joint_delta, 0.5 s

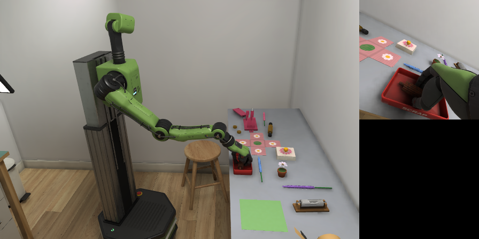R joints 43 -9 57 -62 2, 703 -44 22, -1 13 -99, 100 7 0, 28, tips 15 26 124, 23 68 125, 6 70 126, -10 43 56. Torso joints 681. Base. Camera 892 -1286 872, -34 83 -43, 93 35 -6

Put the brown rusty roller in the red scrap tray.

R505499543451508502t499497500i500499500m500500500r500500500
